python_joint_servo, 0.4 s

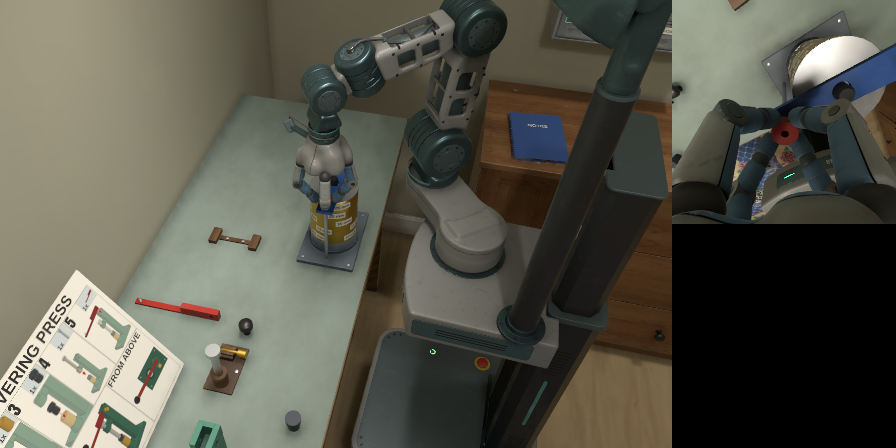R joints 50 -84 -14 129 0 66 -164, 370 8 1013, 0 0 -100, -95 -30 0, 22, tips 0 -19 157, 20 0 157, 0 22 157, -21 0 157. Torso joints 585. Base. Camera 109 864 1878, 18 -66 -73, -96 -27 0
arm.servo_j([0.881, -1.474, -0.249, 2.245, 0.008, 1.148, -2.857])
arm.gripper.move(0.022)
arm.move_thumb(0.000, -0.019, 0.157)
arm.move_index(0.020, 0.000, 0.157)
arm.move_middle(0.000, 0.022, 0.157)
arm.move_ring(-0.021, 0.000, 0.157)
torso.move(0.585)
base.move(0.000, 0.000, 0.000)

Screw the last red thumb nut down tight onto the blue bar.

arm.servo_j([0.878, -1.470, -0.245, 2.260, 0.007, 1.128, -2.770])
arm.gripper.move(0.007)
arm.move_thumb(0.000, -0.003, 0.148)
arm.move_index(-0.007, 0.000, 0.141)
arm.move_middle(0.001, -0.004, 0.142)
arm.move_ring(0.003, 0.000, 0.143)
